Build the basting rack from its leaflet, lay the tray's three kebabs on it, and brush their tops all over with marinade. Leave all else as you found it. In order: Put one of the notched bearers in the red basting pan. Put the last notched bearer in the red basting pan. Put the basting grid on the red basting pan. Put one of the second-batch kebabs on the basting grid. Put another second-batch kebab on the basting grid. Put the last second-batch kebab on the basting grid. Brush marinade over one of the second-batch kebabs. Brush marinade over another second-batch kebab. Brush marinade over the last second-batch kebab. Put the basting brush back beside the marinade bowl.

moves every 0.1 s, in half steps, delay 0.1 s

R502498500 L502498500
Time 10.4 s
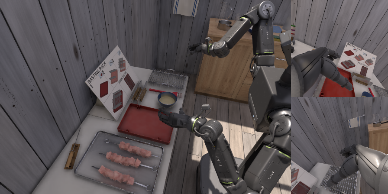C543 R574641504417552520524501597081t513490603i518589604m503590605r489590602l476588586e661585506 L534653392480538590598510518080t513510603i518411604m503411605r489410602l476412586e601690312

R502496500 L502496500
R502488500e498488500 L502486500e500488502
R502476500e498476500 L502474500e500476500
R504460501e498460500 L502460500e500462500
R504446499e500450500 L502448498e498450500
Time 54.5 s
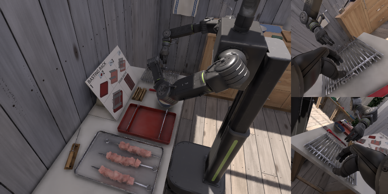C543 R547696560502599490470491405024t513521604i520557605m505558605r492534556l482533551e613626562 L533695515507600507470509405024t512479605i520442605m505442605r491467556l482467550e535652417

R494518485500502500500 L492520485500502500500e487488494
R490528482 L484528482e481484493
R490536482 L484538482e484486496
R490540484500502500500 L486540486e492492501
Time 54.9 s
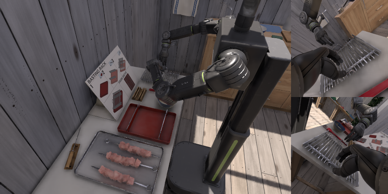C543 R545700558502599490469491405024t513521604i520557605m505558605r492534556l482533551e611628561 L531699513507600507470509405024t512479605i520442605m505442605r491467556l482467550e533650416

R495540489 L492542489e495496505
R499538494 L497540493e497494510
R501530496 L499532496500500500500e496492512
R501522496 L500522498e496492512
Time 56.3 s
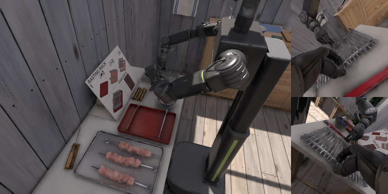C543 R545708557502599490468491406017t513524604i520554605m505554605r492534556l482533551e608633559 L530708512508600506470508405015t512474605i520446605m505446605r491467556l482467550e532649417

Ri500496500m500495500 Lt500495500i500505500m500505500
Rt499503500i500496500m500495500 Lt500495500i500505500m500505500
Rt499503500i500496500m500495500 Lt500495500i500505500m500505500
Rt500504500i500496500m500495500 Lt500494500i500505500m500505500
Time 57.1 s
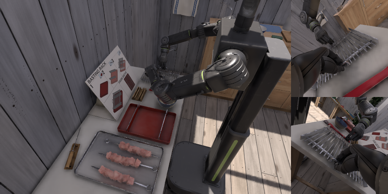C543 R545708557502599490468491406000t513533604i520545605m505542605r492534556l482533551e608633559 L530708512507600506470508405000t513464604i520456605m505456605r491466555l482467550e532649417

Rt500504500i500497500 Lt503477489i497511495m499511494l501500498
R503490496t500503499i500498499m500498499r500500499l500500499 L502490498m499510495r500500498l501499498
R503482496t501511496i498494498m499493497r500500498l500500498 L502482498r500500498l501499498
R501466496t502519491i497491496m499489494r500500497 L500466498m501506497r500500498
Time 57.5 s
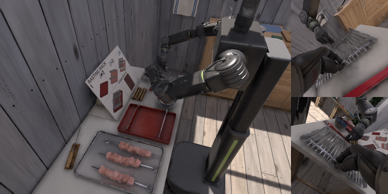C543 R545707557502599490469491406000t513534605i520542605m505541605r492534555l482533550e609632559 L530707512507600506470508405000t513460603i520457605m503461603r492466552l482466547e531649417

R501452496t503522490i497490496m499489494l501500498 L501452496r500500498l500500498
R501440496i498490495r500500498l501501498 L501440496r500500498
R501434496r500500498 L503434496r500500498l500500498
R501434496r500500498l500500498 L502434498r500499498
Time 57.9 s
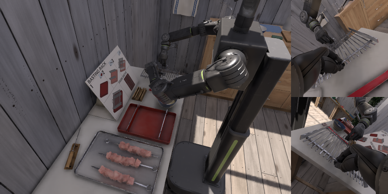C543 R544699557502599490468491406000t514537604i522540605m504535603r492534552l482534547e612628561 L530699512507600507470509405000t513460603i520457605m504461603r492466550l482466545e528646415

R502436498r500500498l500500498 L502436498r500499498l500499498
R503448496r500500498 L502448498
R503460496r500500498l500500498 L502460498r500499499
Rr500501498
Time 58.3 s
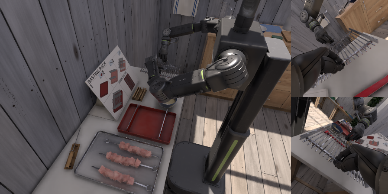C543 R545690557502599490468491406000t514538603i522540604m504535602r492534550l482534545e614624563 L530691512507600507470509405000t513460603i520457605m504462603r492465548l482465543e526643414

Rl500501498 L503486496r500499499
R501494496r500501499
Rt503519491r500501499 Lr500499499
Ri494490496
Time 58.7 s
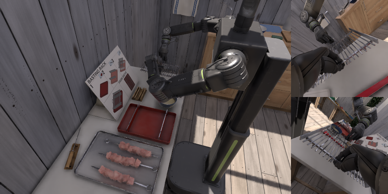C543 R545689557502599490468491406000t514538603i522540604m504534602r492535548l482535543e614624563 L530689512507600507470509405000t513460603i520457605m504462603r492464547l482465543e525643414

Ri494490495
R501496494t503518491r499501499
R498496484t502518491i496487494 L500496486
R494492469i497489495 L496492471
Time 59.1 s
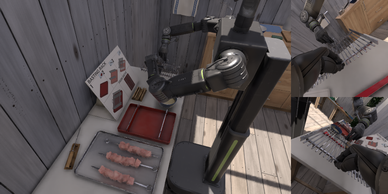C543 R544689557502599490468491406000t513538603i520542605m504534602r491536547l482535543e614624563 L530689511507600506470508405000t513460603i520457605m504462603r492464547l482465543e525643413

R488488442 L490488444e481496449
R482484415i496489495 L484486417e477496424
R479482396 L479484396e475494405
R476480383 L476482385500500498500
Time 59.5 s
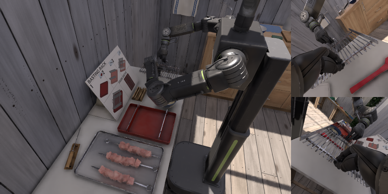C543 R542687546503599490468491405000t513538603i521541605m504534602r491536547l482535543e615623563 L527687501507600507470509405000t513460603i520457605m504462603r492464547l482465543e522643402

R475478381500498500500 L477480381
R473478379i495488494e472508496 L477480379498500498500
R473478379 L477480379
R475478379t503518491 L475478379498500498500
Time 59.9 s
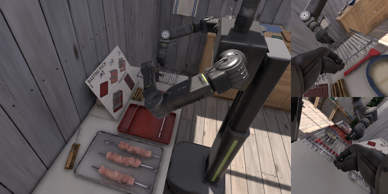C543 R537684527503599490469492405000t514538603i522540605m504534602r491536547l482535543e612625562 L523684482508599507470509405000t513460603i520457605m504462603r492464547l482465543e520641384

R475476379 L475478379
R475478379498500500500 L475480379
R475482379 L477486377
R475490377 L477492377498500498500
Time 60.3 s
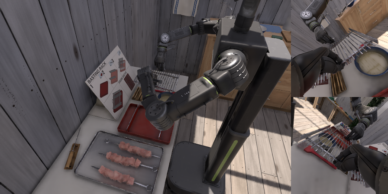C543 R533682509504599490469492405000t514538603i522540604m504534602r491536547l482535543e605628560 L519682463508599507470509405000t513460603i520457605m504462603r492464547l482465543e522638366

R473496377500498500500t503518491 L475500377
R473504379500498500500 L475506377e532466408
R475510379t504518491i494489495 L475512379
R475512379i494489494e426534453 L477514379
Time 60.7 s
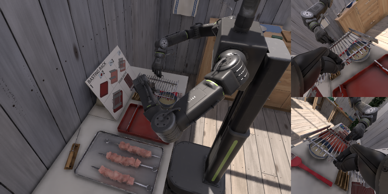C543 R528682489504599490470492405000t514538603i521540605m504534602r491536547l482535543e594634555 L514682444509599507471509405000t513460603i520457605m504462603r492464547l482465543e527633351

R475512379e425532447 L477514379498498498500
R475512379t502518491i496488494e425530443 L477514379
R475510379500500500500 L477512379
R475508379 L477512379
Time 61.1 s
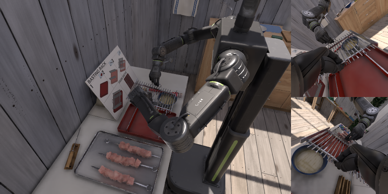C543 R524684470505599490470492405000t514539603i521540605m504534602r491536547l482535543e583639546 L510685425509599507472509405000t513460603i520457605m504462603r492464547l482465543e534628338

R475508381i495488494 L477512381
R476512387498498500500 L478514388
R482522404 L482522404
R487532425i497488494 L487532425
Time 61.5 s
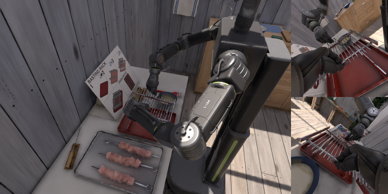C543 R520687452506599490471492405000t513539603i519541605m504533601r491536547l482535543e572644534 L506687407510599507472509404000t513460603i520457605m504462603r492464547l482465543e540623331

R493534452500500502500 L493534452
R498532475i498489495 L498530475
R499520490 L501520490
hold
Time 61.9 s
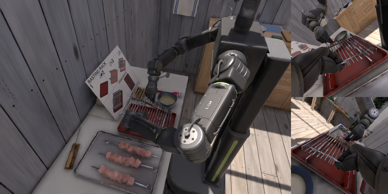C543 R518692446505599490471492405000t513538603i515545606m504533601r491536547l482535543e570647529 L505692400510599507472509405000t513460603i520457605m504462603r492464547l482465543e542623330

hold
hold
hold
hold
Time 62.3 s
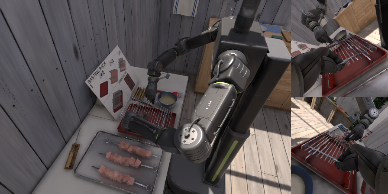C543 R518692446505599490471492405000t513538603i515545606m504533601r491536547l482535543e570647528 L505693400510599506472509404000t513460603i520457605m504462603r492464547l482465543e542623330

hold
R502496502499500496500 L502492502497500493500
R502492502495502489500 L499488504496500487500
R502486502491502477500 L497480504491502478500
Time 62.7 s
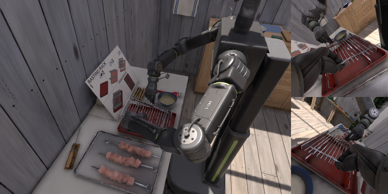C543 R518692446506599489471491405000t513538603i515545606m504533601r491536547l482535543e570647528 L505693400511599506472509404000t513460603i520457605m504462603r492464547l482465543e542624330

R502482502488504468500 L497478504488504470500
R500492502487504466500 L495488503486504468500
R500506502488502470500 L497502504488504470500
R502516502491502478500 L499514504491502478500
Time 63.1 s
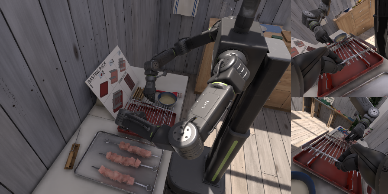C543 R519691446521596483467491406000t513538603i515545606m504533601r491536547l482535543e569647527 L504690400526596500472508404000t513459603i520457605m504462603r492464547l482465543e538625334

R504520503i502486494 L502518502
R504516501 L504514503
L504508503498500498500
Ri495491496
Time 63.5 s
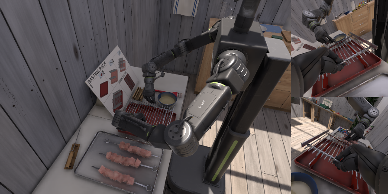C543 R519694445528594480466490406000t514539603i522540605m504533601r491536547l482535543e569648524 L504693400533594497472507404000t513460603i520457605m504462603r492464547l482465543e535629338

hold
hold
hold
Ri494491496
hold
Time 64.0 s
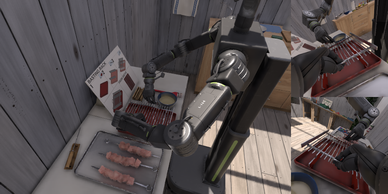C543 R519694445528594480466490406000t514539603i521541605m504533601r491536547l482535543e569648524 L504693400534594497472507404000t513460603i520457605m504462603r492464547l482465543e535629338

hold
R503502505502498502500 L506504503500500502500
R503506507i498488495 L507510505502500502500
R503514507503498505500 L507516505501498504500
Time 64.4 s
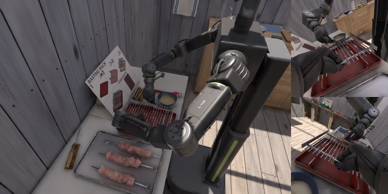C543 R519694446528594481467491406000t513539603i519543606m504532600r491536547l482535543e569649524 L504694400533594497472507404000t513460603i520457605m504462603r492464547l482465543e535629338

R505518507503498505500 L507520507503498505500e499504504
R503520505 L507522505
R503520505 L505522505
R504522503 L506522503
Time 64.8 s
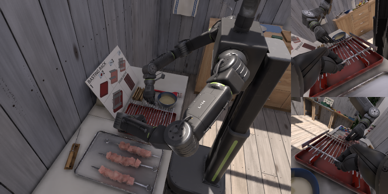C543 R519698446527595482467492406000t513539603i519543606m504532600r491536547l482535543e569649524 L505697401532595499472508404000t513460603i520457605m504462603r492464547l482465543e536630338

R504522503 L504522503
R504520503 L504520503
R502518502 L504518503
R502514500 L504514503
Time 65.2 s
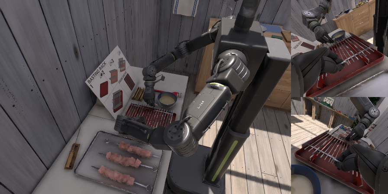C543 R519701446527595482468492406000t513539603i519543606m504532600r491536547l482535543e570650523 L505701401531595499472508404000t513459603i520457605m504462603r492464547l482465543e535631339

R502510500 L504510503
L504506503
hold
hold
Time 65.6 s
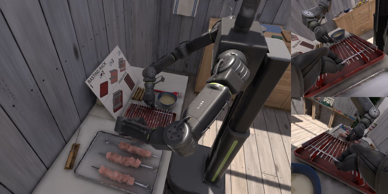C543 R519702446526595482467492406000t513539603i519543606m504532600r491536547l482535543e570651522 L505702401531595499472508404000t513460603i520457605m504462603r492464547l482465543e535632340

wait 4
Rt501509497i499494498m500499500 Lt502486493i498508497m500502498r500500501
Rt500501500i500499500m500499500 Lt501503499i500495500m501490501r500500503l500500501
Rt500499500i500501500m500501500 Lt500523502i500480501m501478503r500502507l500501504
Rt500498500i499501500m500502500 Lt500530502i501478501m500475503r500501504l501502506
Rt500498500i499504501m500503500 Li500482500m501479502r500501502
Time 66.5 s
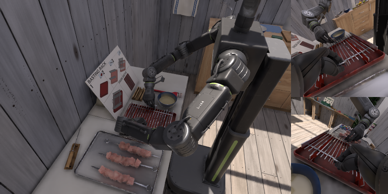C543 R519702446526595482468491406000t514538603i520544606m504532601r491536547l482535543e570651522 L505703401531595499472508404012t513471604i520445606m505447605r492465552l482466545e535632340

Rt499497500i500503500m500504501 Lm501483499r500500502l500501503
Rt499489501i500509499m500515503r500499503l500500501 Li499496499m501486499
Rt499484502i500512499m500518504l500498505 Lm500496500l500500501
Rm501517504r501498504l500499503 Lm500502501r500500501
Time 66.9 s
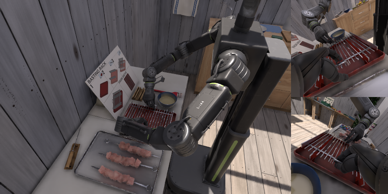C543 R519703446526595482468492406007t513529604i519552606m504545603r491535549l482534545e570651522 L505703401531595499472508404048t513490605i520432605m505426604r492465554l482468550e535632340

Ri501506499m501512502r500499504 Lm500504501
Rm501508501r500499504l501500501 Lm500504500r500501501
Rm501506501r500500504 Lm500502500
Rt500499500m500504501r500500502l500500501
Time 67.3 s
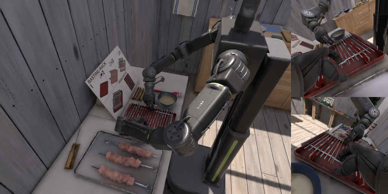C543 R519703446526595482468492406023t513522605i520558605m505557605r492534554l482533547e570651522 L505703401531595499472508404046t513490605i520431605m505431605r492466555l482467550e535632340

Rm500503501r500500501l500500501
R504494503l500500501 L502492500
R504484503l500500501 L504484501
R503468507500502500500l500500501 L502468498501500504500
R504448517500504502500m500500499l500500501e498478530 L501450494503500508500
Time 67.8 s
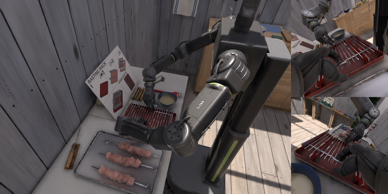C543 R519702446526595482468492406025t513521605i520558605m505560606r492534555l482533548e570651523 L505702401531595499472508404046t513490605i520431605m505431605r492466555l482467550e535632339

R506440541500508502500m500498500e511472552 L496444485503500519500
R509442574499514504500m500498500 L491450477506500529500
R513452603499520504500l501500501 L488464468509500538500
R516462626499524504500 L487478464510502542500
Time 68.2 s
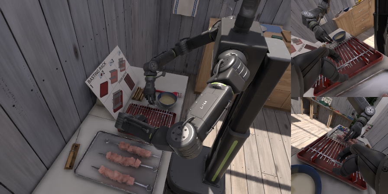C543 R520693454524595481463491408024t513521605i520558605m505558606r492534555l482533549e574646533 L503694398520598501472507404046t513490605i520431605m505431605r492466555l482467550e539625332

R518470638499526504500 L485488462511502546500
R518474642499528504500 L484492459511502548500
R518476644499528504500 L484494459511500548500
R518476644499528504500 L484496459511500548500
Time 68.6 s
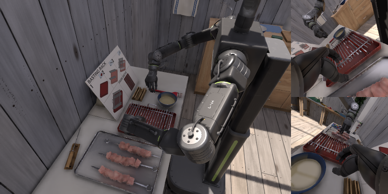C543 R522688475518596478450489414024t513521605i520558605m505558606r492534555l482533550e588641547 L500692392495600507469505405046t513490605i520431605m505431605r492466555l482467550e546618325

R519476644499528506500e586452563 L486498460511502548500
R519476644501530506500 L486498460513502548500
R518476644501530506500 L486498460513502548500
R518478644501528504500 L484500457511500548500
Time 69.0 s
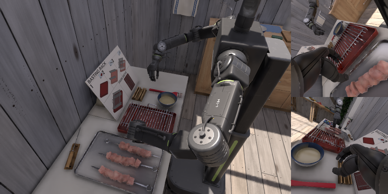C543 R524684495512596475438487422024t513521605i520558605m505558606r492534555l482533550e598636555 L497691387473595513468504406046t513490605i520431605m505431605r492466555l482467550e550613322

R517476646499528504500 L484506459510500546500
R518476644499528506500 L485516463508500542500
R518476642501528506500 L488524470505500533500
R516476638501528506500 L493526479503500523500
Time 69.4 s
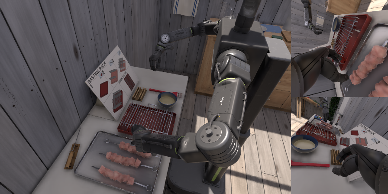C543 R526680521504596473426485435024t513521605i520558605m505558606r492534555l482533550e613627561 L493692380448583520466502406046t513490605i520431605m505431605r492466555l482467550e554609319

R515480619501524504500 L498522488
R511484593499520504500
R509490562
hold
